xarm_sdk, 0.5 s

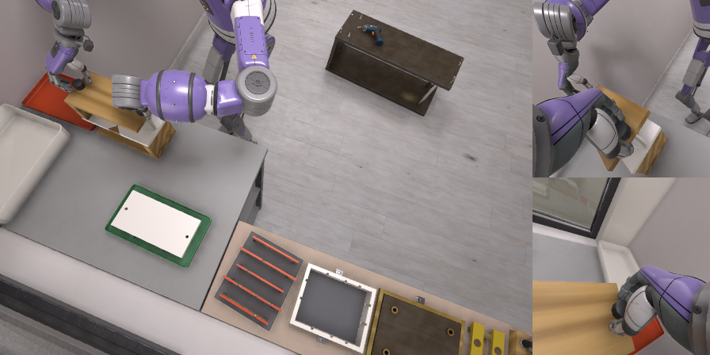R 519 -67 989, 0 1 -100, 95 -30 0, 43, tips 15 18 124, 21 75 125, 4 76 125, -13 77 121. L 440 145 988, 0 0 -100, 9 100 0, 44, tips 15 -17 124, 21 -76 126, 4 -76 125, -13 -76 121. Base. Camera 557 739 1721, -28 -22 -94, -68 73 3
right.set_servo_cartesian([518.8, -67.4, 989.2, -180.0, -0.6, 72.4])
right.set_gripper_position(381)
right.move_thumb(15.0, 17.7, 124.3)
right.move_index(21.3, 75.4, 125.2)
right.move_middle(4.3, 76.1, 125.0)
right.move_ring(-12.7, 76.5, 121.5)
left.set_servo_cartesian([440.2, 144.8, 988.2, 179.9, -0.1, 174.9])
left.set_gripper_position(390)
left.move_thumb(15.1, -17.3, 124.2)
left.move_index(20.6, -76.3, 125.9)
left.move_middle(3.6, -76.5, 125.4)
left.move_ring(-12.7, -75.9, 121.1)
base.move(0.0, 0.0, 0.0)

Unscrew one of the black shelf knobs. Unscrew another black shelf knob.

right.set_servo_cartesian([519.8, -68.1, 988.7, -180.1, -0.2, 51.6])
right.set_gripper_position(190)
right.move_thumb(15.0, 28.3, 124.3)
right.move_index(21.3, 65.6, 125.2)
right.move_middle(4.3, 66.7, 125.1)
right.move_ring(-12.7, 64.9, 121.5)
left.set_servo_cartesian([440.0, 145.0, 988.5, 180.2, 0.0, 154.0])
left.set_gripper_position(178)
left.move_thumb(15.1, -30.3, 124.2)
left.move_index(20.6, -67.7, 125.6)
left.move_middle(3.6, -64.4, 125.5)
left.move_ring(-12.7, -63.8, 121.1)
